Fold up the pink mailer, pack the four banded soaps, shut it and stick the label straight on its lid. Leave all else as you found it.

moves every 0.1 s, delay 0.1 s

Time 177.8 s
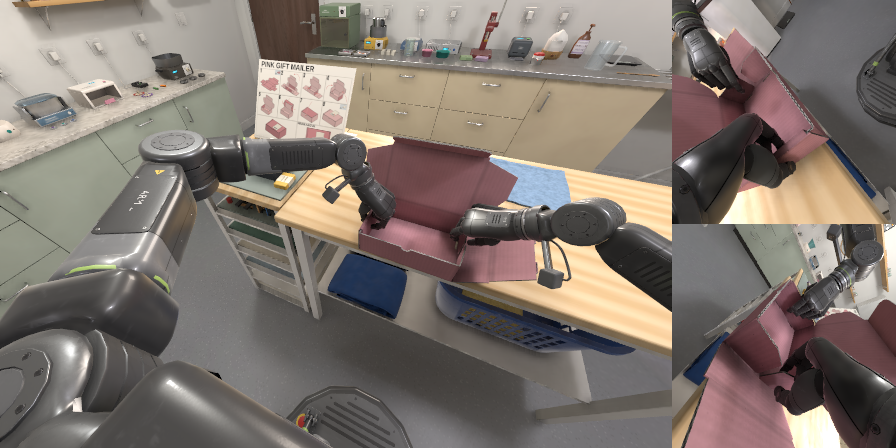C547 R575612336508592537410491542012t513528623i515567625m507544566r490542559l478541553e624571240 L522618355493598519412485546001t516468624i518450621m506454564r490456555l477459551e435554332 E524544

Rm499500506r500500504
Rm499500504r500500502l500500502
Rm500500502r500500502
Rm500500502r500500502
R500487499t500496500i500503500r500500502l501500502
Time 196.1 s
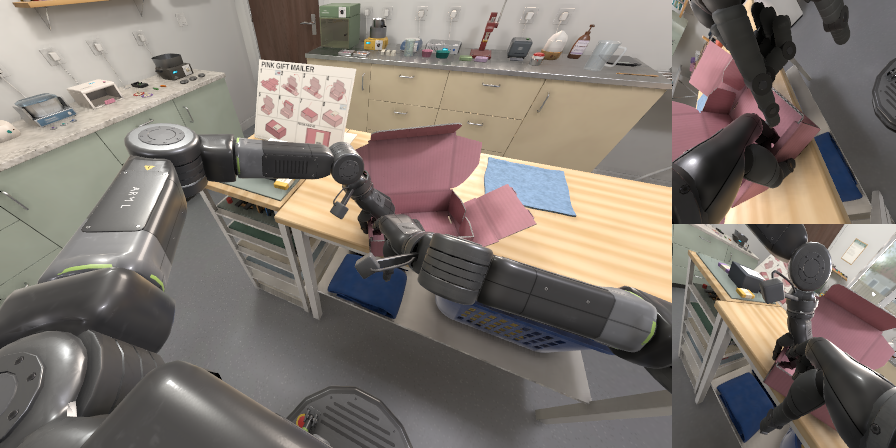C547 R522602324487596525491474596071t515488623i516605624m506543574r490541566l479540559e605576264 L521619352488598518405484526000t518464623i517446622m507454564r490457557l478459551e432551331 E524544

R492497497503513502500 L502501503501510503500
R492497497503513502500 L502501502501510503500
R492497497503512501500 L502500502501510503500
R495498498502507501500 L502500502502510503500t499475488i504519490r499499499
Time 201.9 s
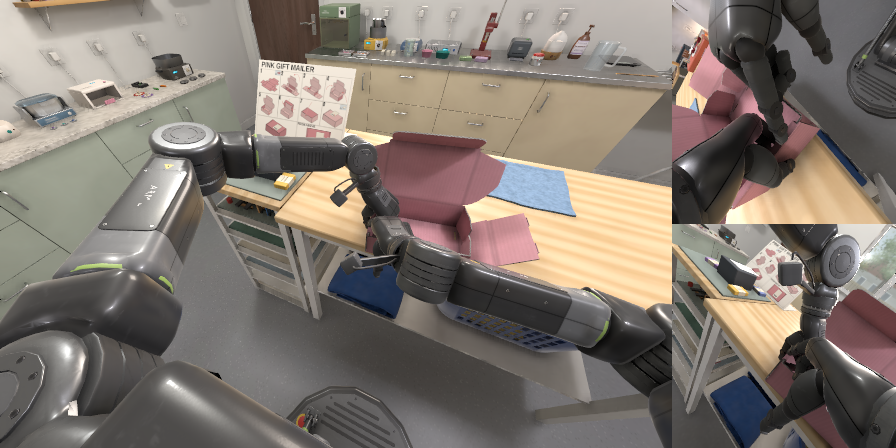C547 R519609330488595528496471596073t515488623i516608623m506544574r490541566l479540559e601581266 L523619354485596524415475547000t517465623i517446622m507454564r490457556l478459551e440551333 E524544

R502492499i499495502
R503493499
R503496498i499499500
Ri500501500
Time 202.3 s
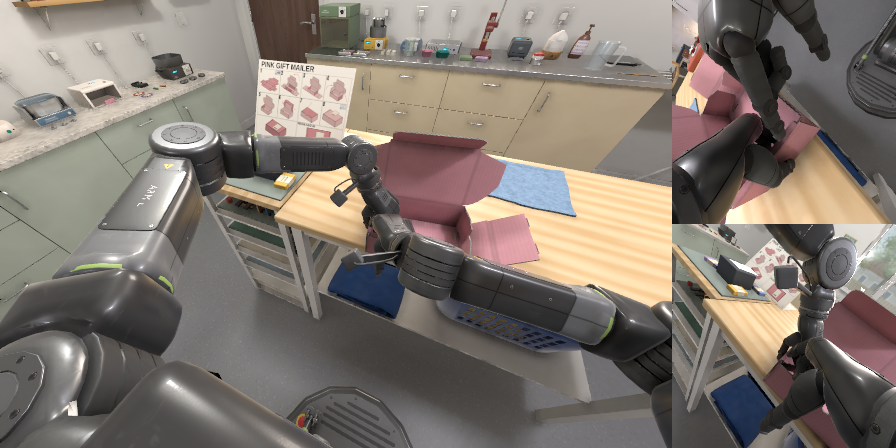C547 R520607329488596527496472596071t515488623i515605624m506544574r490541566l479540559e601579266 L523619354485596524415475547000t517465623i517446622m507454564r490457556l478459551e440551333 E524544

R501500498
R500503499
R500506499i500503499
R500507499
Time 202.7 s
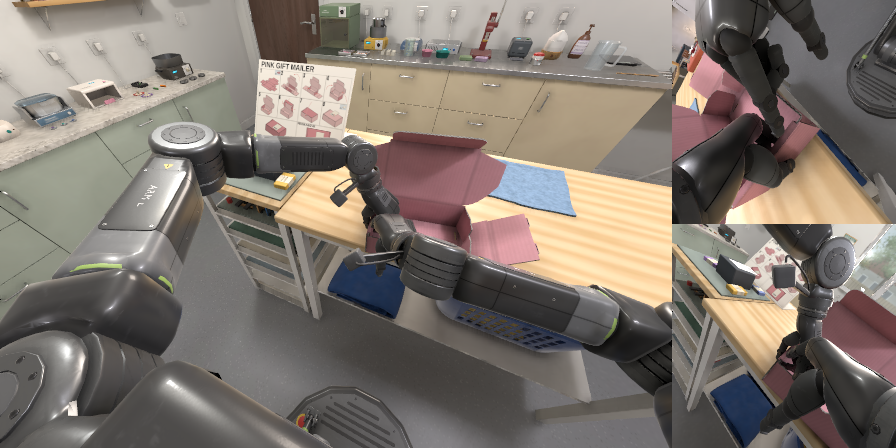C547 R521607329488596527496472596071t515488623i515603624m506544574r490541566l479540559e601580266 L522619354485596524415475547000t517465623i517446622m507454564r490457556l478459551e439551333 E524544

R500506499
R500505499i501501500
hold
hold
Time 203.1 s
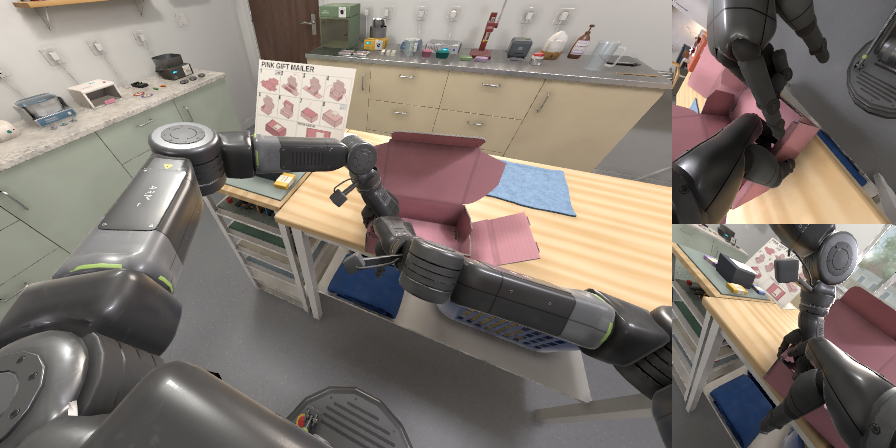C547 R521609329488595528496472596072t515488623i514607623m506544574r490541566l479540559e601581265 L522619354485596524415476547000t517465623i517446622m507454564r490457556l478459551e439551333 E524544

Ri502499501
R500501499
R500495499i502498501e501493503
R499490499i502497501
R497490500
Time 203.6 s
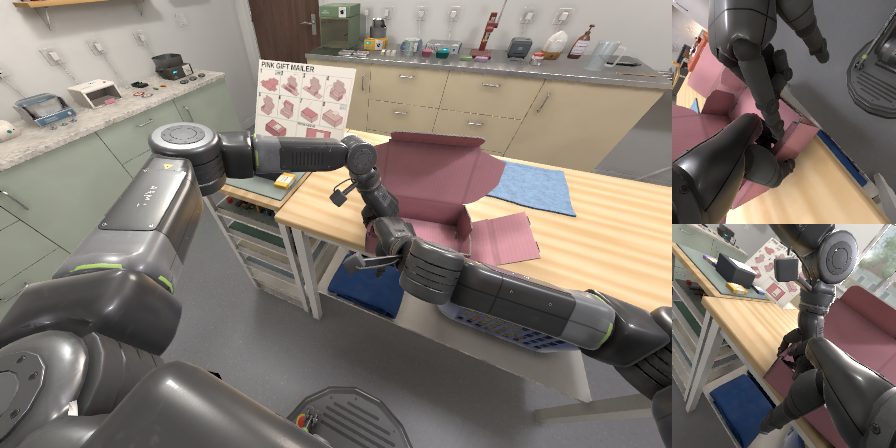C547 R521609329488595528496472596073t515488623i515607623m506544574r490541566l479540559e602580265 L522619354486596524415476547000t517465623i517446622m507454564r490457556l478459551e439551333 E524544

R496494500
R497501500i499501500
R499505499
R500508499
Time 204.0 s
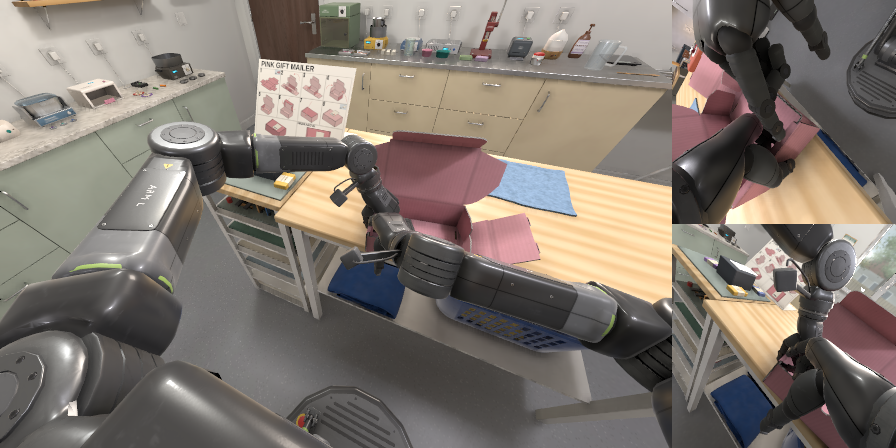C547 R520606329489596527496472596072t515488623i516605624m506544574r490541566l479540559e601579267 L522619354485596524415476547000t517465623i517446622m507454564r490457556l478459551e439551333 E524544

R501507499
R501506499
hold
hold
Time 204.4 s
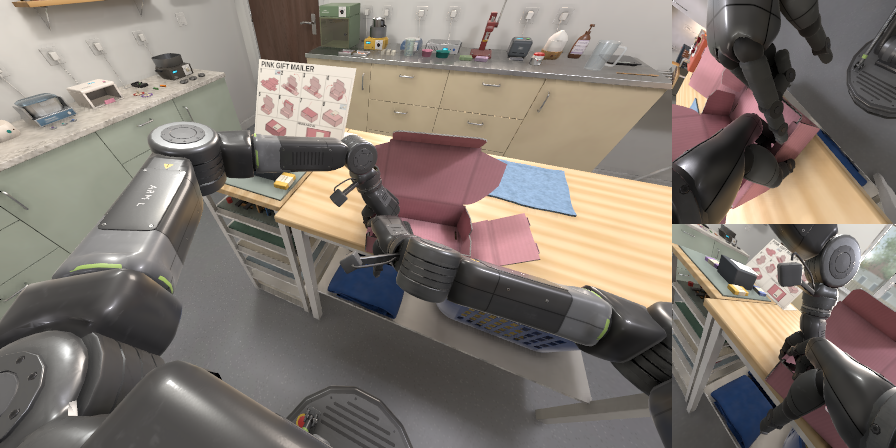C547 R519608329488595528496471596073t515488623i515608623m506544574r490541566l479540559e601580266 L522619354485596524415475547000t517465623i517446622m507454564r490457556l478459551e439551333 E524544

Ri500496501
hold
R501504499i499495502
R501506499
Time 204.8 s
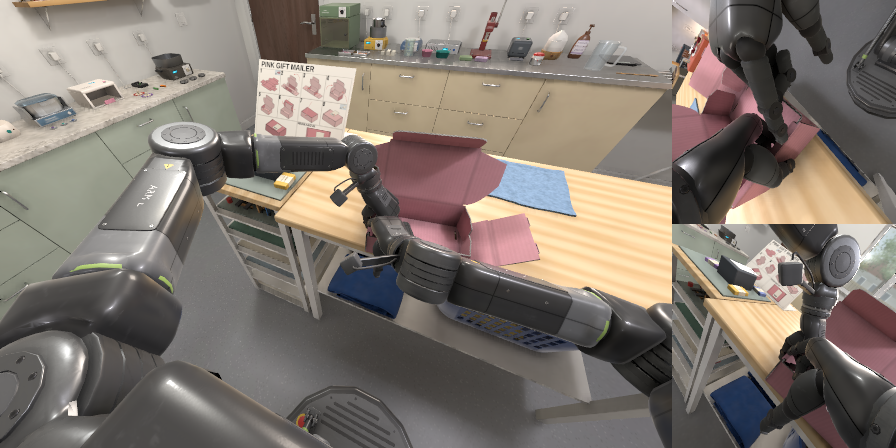C547 R519609330488595528496471596073t515488623i516608623m506544574r490541566l479540559e601580266 L522619354485596524415475547000t517465623i517446622m507454564r490457556l478459551e440551333 E524544

R501508498i499494502
R502510498i499493502
R502512498i499492503
R502513499i499490504
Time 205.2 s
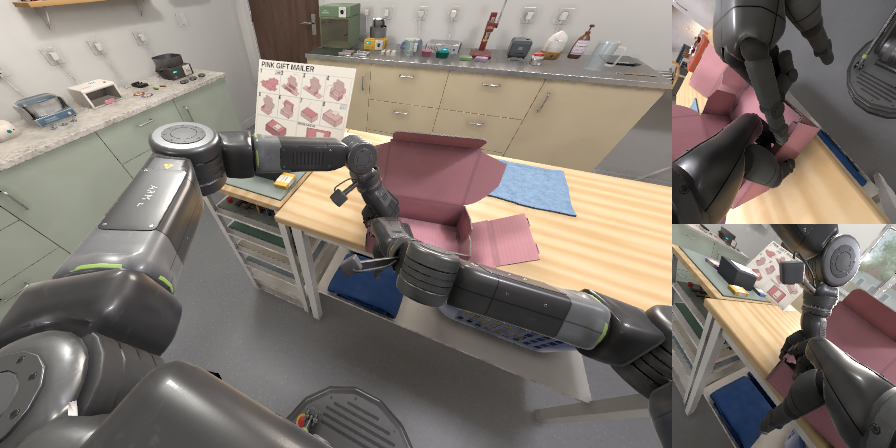C547 R519609329488595529496470595074t515488623i515610622m506544574r490541566l479540559e601581266 L523619354485596524415475547000t516465623i517446622m507454564r490457556l478459551e440551333 E524544

R502514499i499488504
R502515499i499485505
R503516499i499485505
Ri499484505
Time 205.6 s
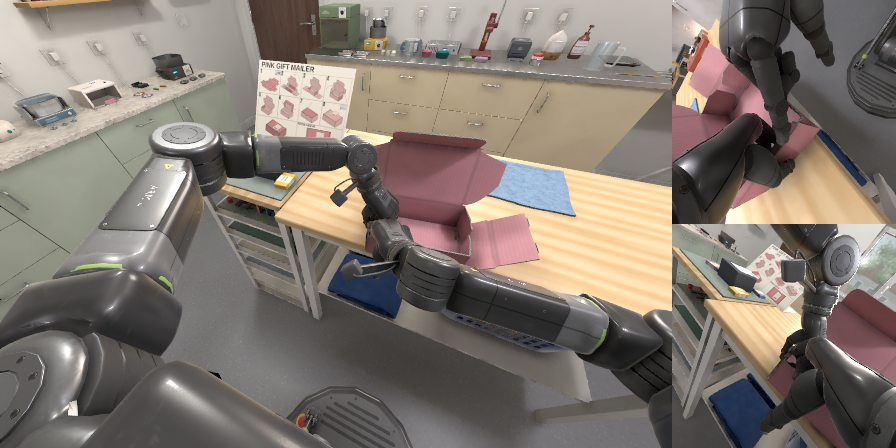C547 R519610329488594532495468594075t515488623i515611621m506544574r490541566l479540559e601583265 L523619355485596524415475547000t516465623i517446622m507454564r490457556l478459551e440551333 E524544

Ri499482506
Ri499481506
Ri499480506
Ri499479506
Ri499477507
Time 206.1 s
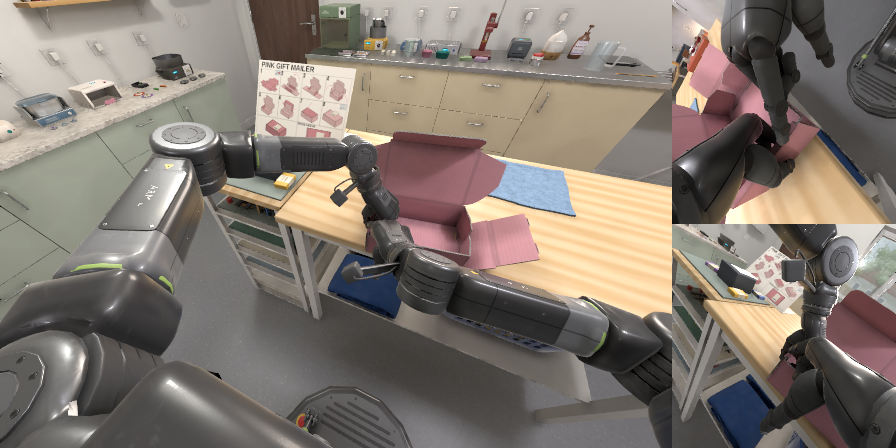C547 R519610330487594533495466594075t515488623i515612621m506544574r490541566l479540559e601583265 L523619355485596524415475547000t516465623i517446622m507454564r490457556l478459551e440551333 E524544

R502514499i499476507
R502509499i499475507
R503503500i499474507
R503498500i500474507e499490505
R502495499i500475506e500488506
R501491494
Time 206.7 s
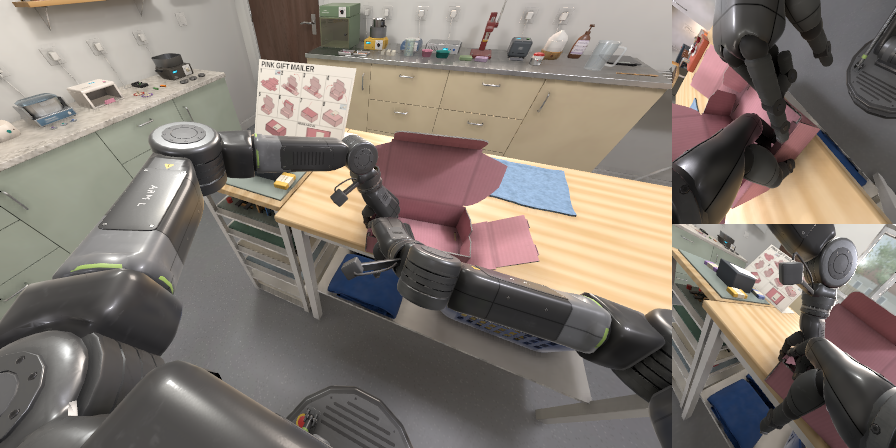C547 R520609330488594531496468595072t515488623i516605624m506544574r490541566l479540559e601582265 L523619354485596524415475547000t516465623i517446622m507454564r490457556l478459551e440551333 E524544

R503487488495499500500i499483503
R516480479493494498500i499488502
R530474475491488496500i499503499m500500501
R538475480491483495500i500519496
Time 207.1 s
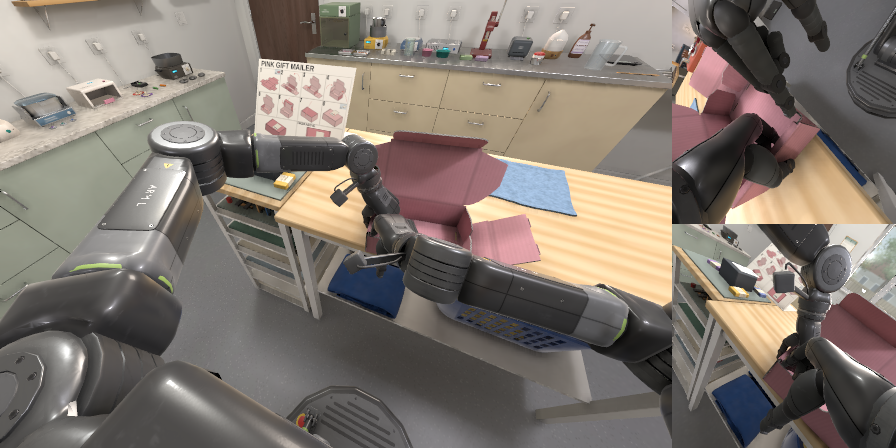C547 R521604326488596526493473596060t515488623i515583629m506543574r490541566l479540559e604577265 L523619354485596524415475547000t516465623i517446622m507454564r490457556l478459551e440551332 E524544

R538482489491480495500i500521495
R534490502493478496500i500518496
R530495512495478497500i500511497
R529498518496478498500
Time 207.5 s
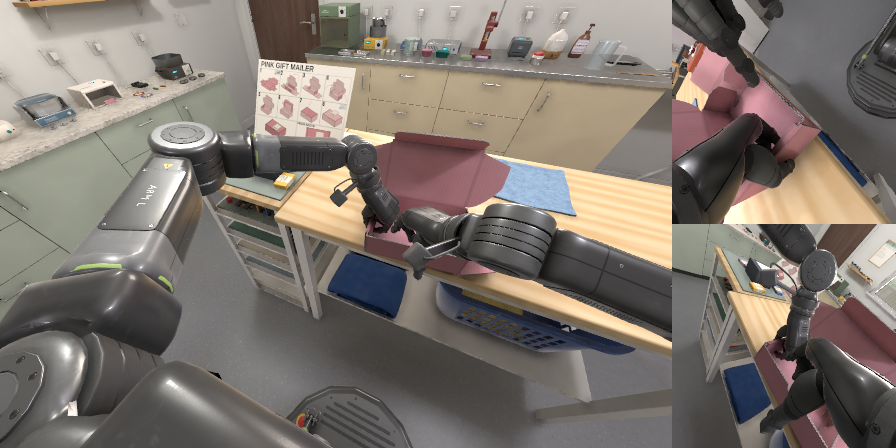C547 R535597321490599512469485594069t515488623i515599626m506543575r490541566l479540559e616567255 L522619354485596524415475547000t516465623i517446622m507454564r490457556l478459551e439551333 E524544

R528499519496478498500
R529500519496478497500 L499500500500502499500
R527501519497478497500i500501500 L499500500500505499500
R525504520497478497500 L499500500500506500500
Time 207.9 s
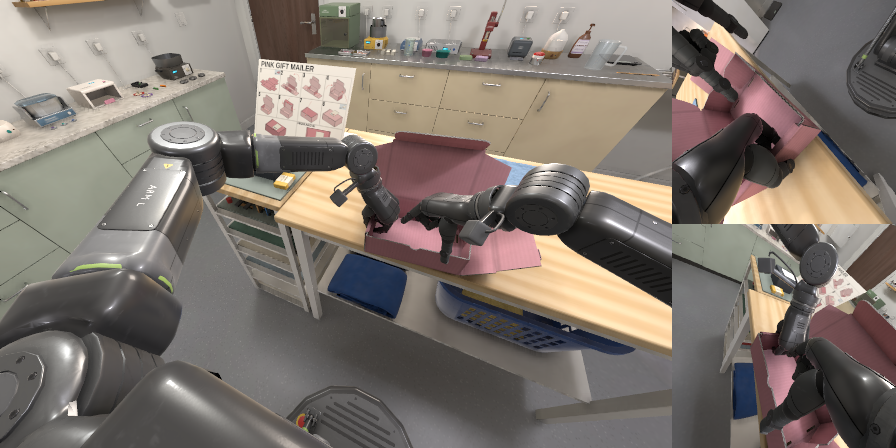C547 R546597328491600504443492582072t515488623i515605624m506543575r490541566l479540559e619563252 L522619354486596524416476548000t516465623i517446622m507454564r490457556l478459551e439551333 E524544

R522511521497478497500 L499500500500506500500
R515527523497479497500e482509521 L499500499500506500500
R508539523497481497500e477513524 L499500499500507499500
R503533516498487497500 L499500499500507499500
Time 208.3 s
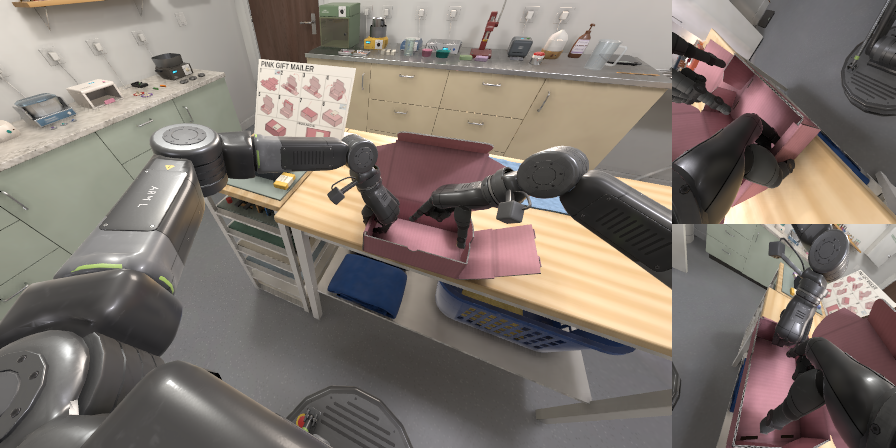C547 R554601336494600498423497563071t515488623i515604624m506543575r490541566l479540559e615565257 L522619354487596525419475554000t516465623i517446622m507454564r490457556l478459551e439552333 E524544

L500500499500506499500
L500500499500504500500
R500499498501500500500 L500500499
R500499499
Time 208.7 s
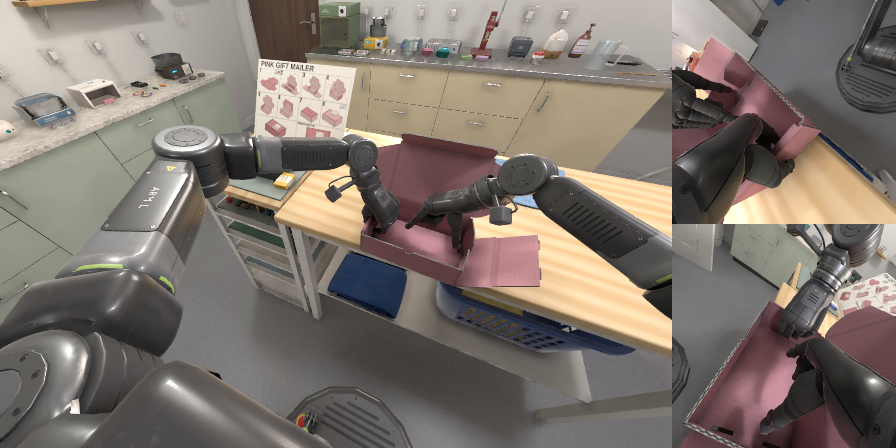C547 R555610340497600495416500554071t515488623i515604624m506543575r490541566l479540559e611568261 L522619354490596526424476560000t516465623i517446622m507454564r490457556l478459551e440552332 E524544

hold
hold
hold
R500518500500502500500
R500536500500504500500
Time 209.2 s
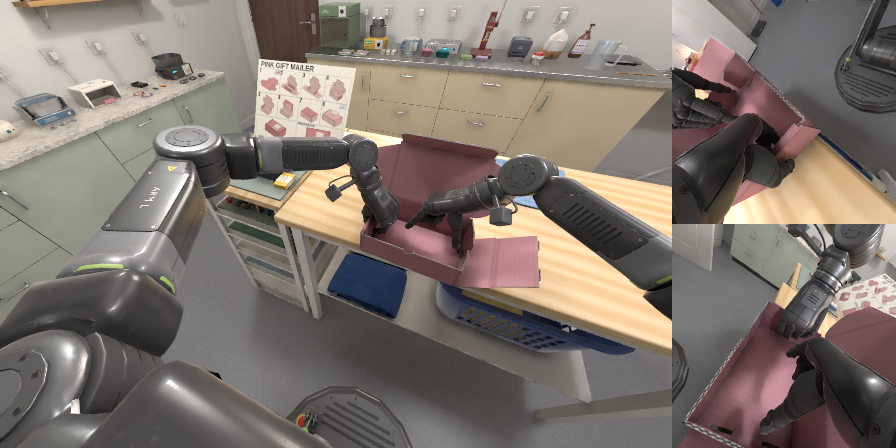C547 R555610340497600496416500554071t515488623i515604624m506543575r490541566l479540559e611568261 L522619354489596526424476560000t516465623i517446622m507454564r490457556l478459551e440553333 E524544

R500543499
R500531499
R500516499
hold
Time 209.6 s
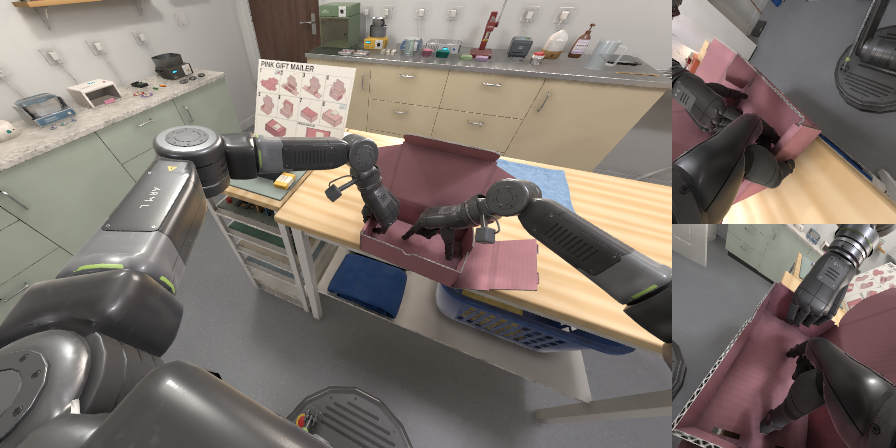C547 R555622340496600496418499557072t515487623i515604624m506543575r490541566l479540559e609574260 L522619354489596526424475560000t516465623i517446622m507454564r490456556l478459551e440552333 E524544

hold
Rt500502501i500502499 Lt496476489i503516492m500501499
Rt500503501 Lt495480492i502512495
Ri500503499 L500497500499497497500t495483494i501509497
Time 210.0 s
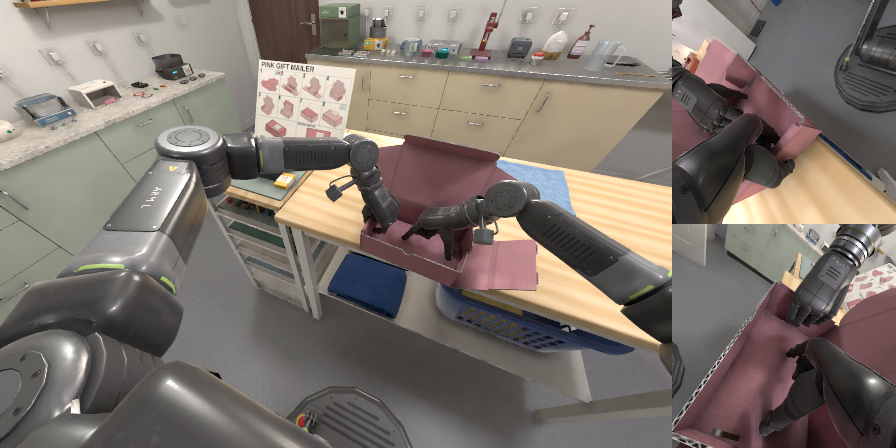C547 R555623341496600496418499557073t515486622i515604624m506543575r490541566l479540559e609574261 L522619354489596526424475560000t516465623i517446622m507454564r490456556l478459551e441553333 E524544

L500494501498494496500t495485495i500506498
Rt499504501i500504498 L500491502497492495500t495487495
L500489503497491494500t495487495i501504498
L501487503497491493500t496488495i500502499
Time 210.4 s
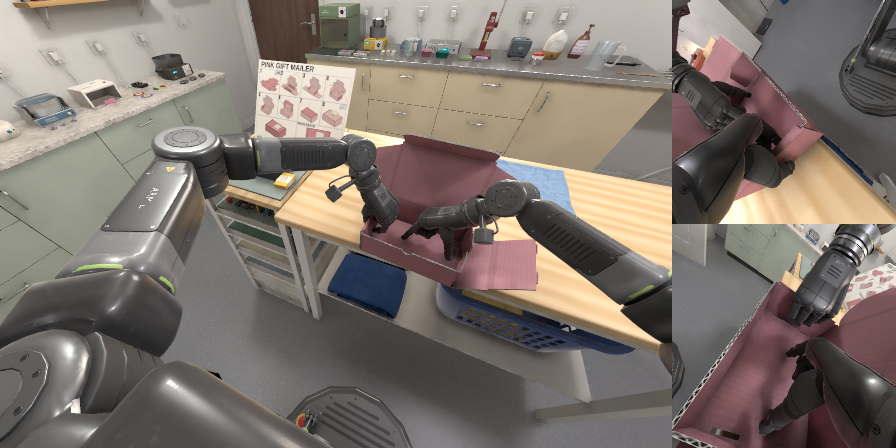C547 R555622341497600496418499557073t516487623i516605624m506543575r490541566l479540559e609574261 L522619354490597523420478556002t515467624i517446622m507454564r489456557l478459551e439553333 E524544

L501486503497491493500i499500500
Rt499503501i500502499 L500485503496493490500i500498501
L498485504494496488500t498485496r500501499
Rt499501500 L497484504493498486500i500499500e479507495
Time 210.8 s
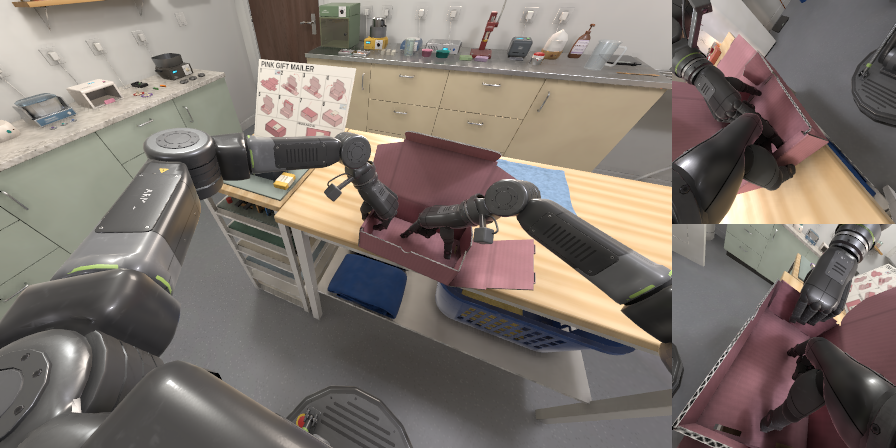C547 R555622341496600497418499557071t515489623i515607623m506543575r490541566l479540559e609574260 L523617354494598518414485549007t513472624i517446622m507454564r489455558l478459551e436553332 E524544

R502511496t499499500i500499501 L496485505493499485500r500501499e481508495
Rt500498499 L495487505493498484500
Rt500498499i501497501 L496492504493498484500t501482495m500501499r500501499l500499500
Rt500497499 L496493504492499484500
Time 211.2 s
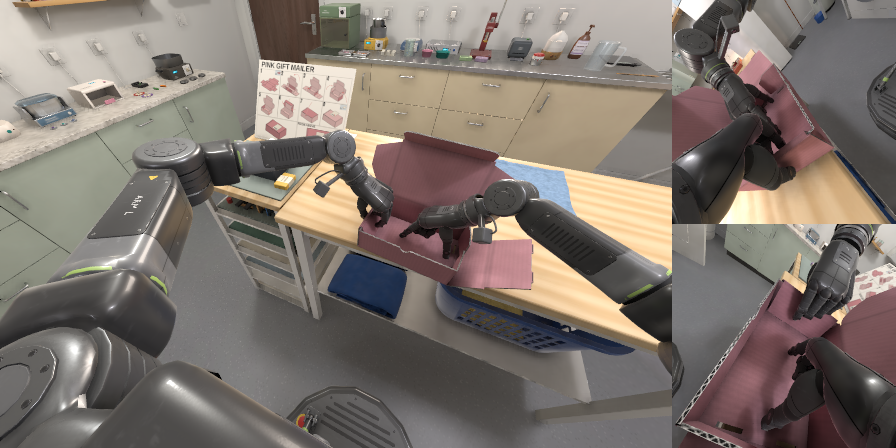C547 R555622341497600496418500557070t515491624i514610622m506543575r490541566l479540559e609574261 L523614355509599510413503549013t512475625i517442623m506452566r489456557l478459551e431557331 E524544

Rt500496499i501495502 L495493505492499484500m500502499
Rt500496498i501494502 L496493505495499488500t502480495m500502499
Ri501494503 L497494504m500501499
Rt501496498 Lt503480495
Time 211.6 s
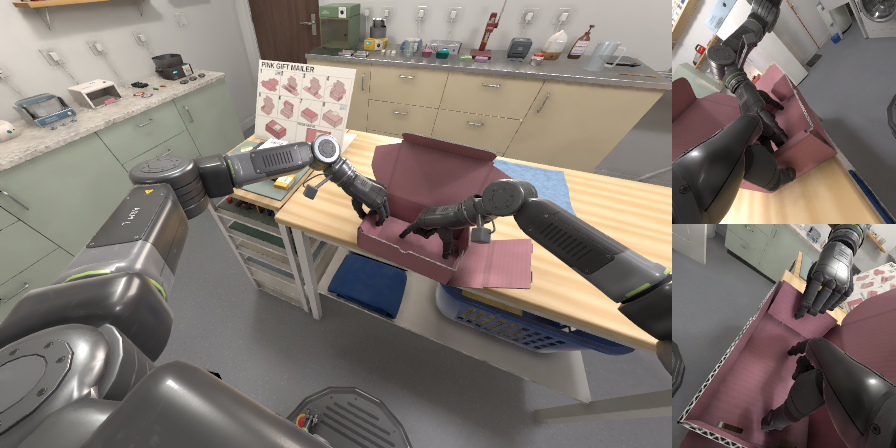C547 R555622341498600496418500557070t514491623i515608622m506543575r490541566l479540559e609574261 L522614355524597502414520547015t511476625i516441624m506450569r489456556l478458551e426563329 E524544

Rt501499500i501495502 Lm500501498
Rt502500500i502494502 L499494502499499498500
Rt502502501 Lt504481495
Rt502503501
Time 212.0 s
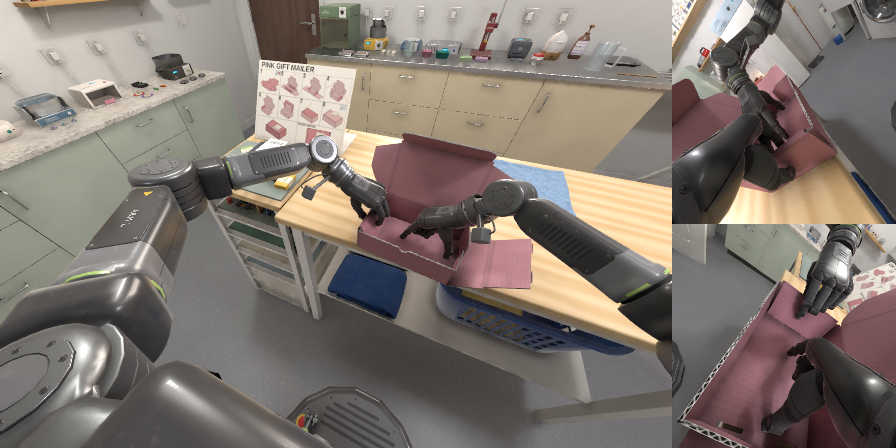C547 R555623341498600496418500557071t514490622i515607623m506543575r490541566l479540559e609574261 L522614355526596501415523547015t512475625i516441624m506449571r489456556l478458551e426564329 E524544

Ri501495502 Lt505473491i502511496l501501501
Rt502503501 Lt505465486i503521491r500501500
Ri500495502 Lt505465485i504522490
Rt503504501 Lt504467485i502517492m500502499
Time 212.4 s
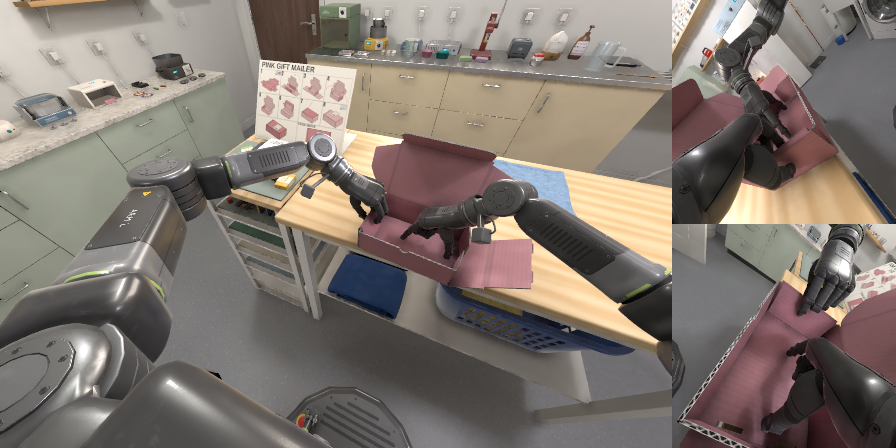C547 R555623341498600496418501557070t515489622i516606624m506543575r490541566l479540559e609574261 L522613356527596501414523546005t515468624i518446622m506450568r489457557l478459551e426564329 E524544

Lt504468485r500500499l500499500
Li503517492
Lm500502499
Li501518491
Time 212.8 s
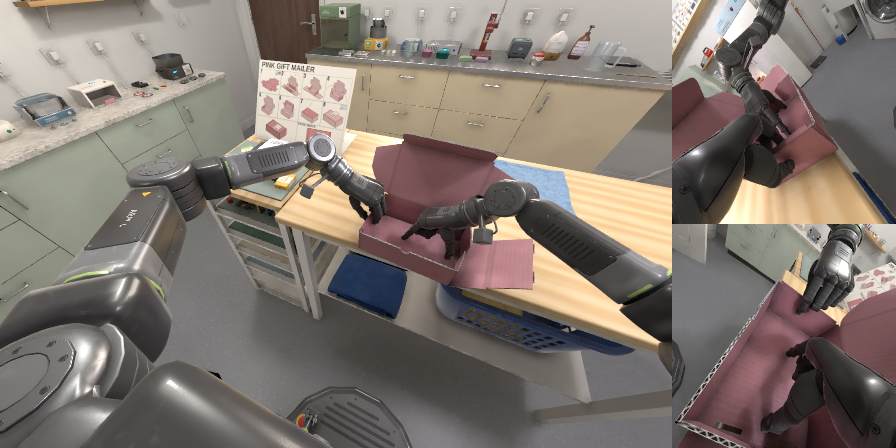C547 R556623341498600496418500557070t515489622i516605624m506543575r490541566l479540559e610574261 L522613356527596501414524546001t515465623i519447623m506451567r490457556l478458551e426564329 E524544

Ri499496501
Lm500501499
Ri499497501
hold
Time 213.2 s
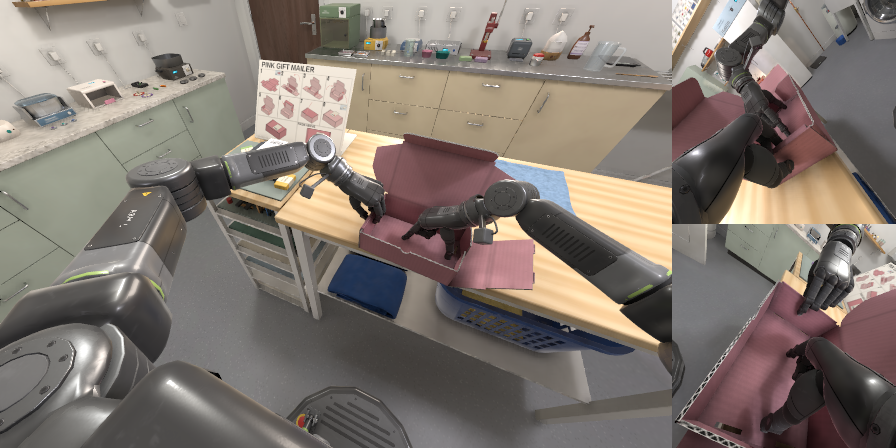C547 R556623341497600496418500557070t515489622i515604624m506543575r490541566l479540559e610574261 L522613356527596501414524546001t514465623i517447623m506453566r490457556l478458551e426564329 E524544

Lt506470486m500501499
Ri500498500 L502497498t506473488i503515493
L500497498500501498500t505476490i502512495m500501499
L499498499499502498500t505478491i502510496m500501498
Ri499499500 L498499499498502497500t504480492i500509496
